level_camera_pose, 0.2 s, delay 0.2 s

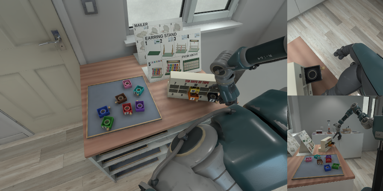R 370 457 415, 3 87 48, 68 34 -65, 93, tips 15 -7 124, 24 100 126, 7 101 125, -10 40 66, -22 39 60. Base. Head -50 48. Camera 1421, 0 74 67, 100 0 0
R593614354503587548568534435093t500500500i500500500m500500500r500500500l500500500 B500500500 E500500

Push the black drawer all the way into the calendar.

R595611357506583555544547424092
